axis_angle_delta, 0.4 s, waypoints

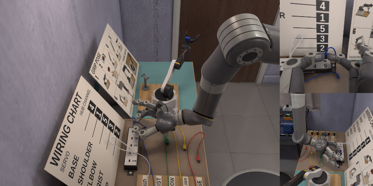R 677 203 80, 91 24 -33, 26 -96 2, 4, tips 0 -16 159, 30 95 176, 0 11 161, -30 94 176. Camera 321 830 888, 34 -66 -66, -91 -42 -5

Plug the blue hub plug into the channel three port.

position: 0.9 0.1 -1.3; rotation: -0.34 -0.77 0.55 1.4; gripper: 0.0; thumb: 0.0 1.3 -0.8; index: 0.0 -0.3 0.1; middle: 0.0 -1.9 -1.2; ring: 0.0 -0.2 0.2
